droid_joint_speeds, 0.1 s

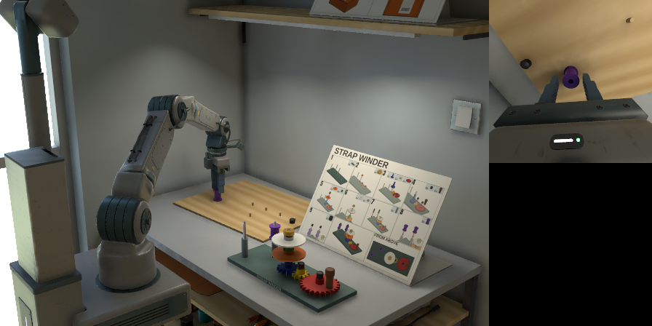R joints -39 53 -10 64 9 65 40, 606 361 55, -1 0 -100, -21 -98 0, 44. Torso joints 486. Base. Camera -577 -1307 793, 59 75 -30, 79 -62 -1

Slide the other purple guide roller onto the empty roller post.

[0.01, 0.12, 0.02, 0.07, 0.01, -0.19, -0.01, 0.60, 0.000, 0.000, 0.000, 0.00]
